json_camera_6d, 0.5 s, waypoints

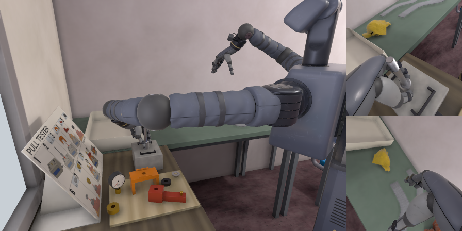R 262 -233 1118, 1 95 32, -70 -22 68, 96, tips 15 -12 123, 21 106 124, 4 106 125, -13 107 122, -28 104 102. L -121 118 917, 35 91 23, -22 32 -92, 24, tips 15 -27 124, 24 -65 126, 6 -68 125, -10 -40 66, -22 -39 60. Base. Camera 505, -1 -95 -32
{"right": {"position": [0.262, -0.233, 1.118], "rotation": [-0.713, 0.231, -0.662, -0.701, -0.220, 0.678], "gripper": 0.096, "thumb": [0.015, -0.012, 0.123], "index": [0.021, 0.106, 0.124], "middle": [0.004, 0.106, 0.125], "ring": [-0.013, 0.107, 0.122], "little": [-0.028, 0.104, 0.102]}, "left": {"position": [-0.121, 0.118, 0.917], "rotation": [0.912, -0.268, -0.310, -0.220, 0.318, -0.922], "gripper": 0.024, "thumb": [0.015, -0.027, 0.124], "index": [0.024, -0.065, 0.126], "middle": [0.006, -0.068, 0.125], "ring": [-0.010, -0.040, 0.066], "little": [-0.022, -0.039, 0.060]}, "base": [0.000, 0.000, 0.000]}

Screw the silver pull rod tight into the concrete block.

{"right": {"position": [0.262, -0.233, 1.118], "rotation": [-0.713, 0.231, -0.662, -0.701, -0.221, 0.678], "gripper": 0.096, "thumb": [0.015, -0.012, 0.123], "index": [0.021, 0.106, 0.124], "middle": [0.004, 0.106, 0.125], "ring": [-0.013, 0.107, 0.122], "little": [-0.028, 0.104, 0.102]}, "left": {"position": [-0.122, 0.118, 0.918], "rotation": [0.713, -0.133, -0.689, -0.649, 0.247, -0.720], "gripper": 0.005, "thumb": [0.016, -0.042, 0.120], "index": [0.023, -0.055, 0.123], "middle": [0.006, -0.060, 0.123], "ring": [-0.010, -0.040, 0.063], "little": [-0.021, -0.039, 0.057]}, "base": [0.000, 0.000, 0.000]}
